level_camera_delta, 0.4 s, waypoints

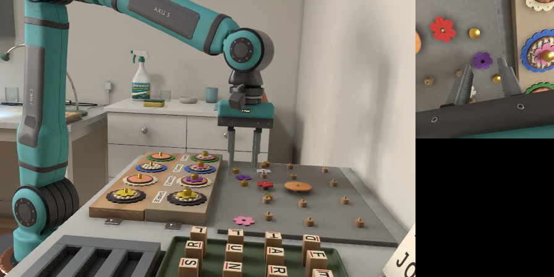R 81 215 816, 0 100 -1, -100 0 8, 37. Camera 264, 1 21 98, 100 -3 0

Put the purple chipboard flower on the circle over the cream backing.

R504529502500499499500
